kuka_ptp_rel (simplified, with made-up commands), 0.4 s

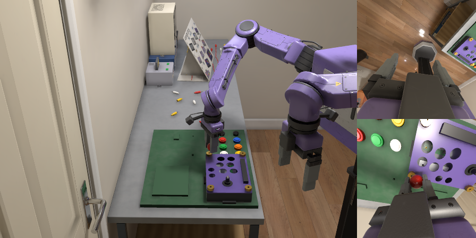R joints 119 68 36 118 -74 -72 -119, 418 -326 111, 1 -1 -100, -8 100 -1, 32. L joints 162 41 30 112 -18 -93 65, 439 242 392, 0 0 -100, 0 -100 0, 94. Torso joints 827. Base. Camera 939 897 982, -27 -83 -49, -95 32 -2

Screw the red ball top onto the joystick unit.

R: PTP_REL {A1 -6.10, A2 -17.76, A3 9.51, A4 -0.69, A5 3.07, A6 0.97, A7 -16.39}
R: GRIP(0.0)
L: PTP_REL {A1 0.15, A2 -0.11, A3 0.08, A4 -0.09, A5 0.27, A6 -0.23, A7 0.08}
SET_torso({t1 -1.5})
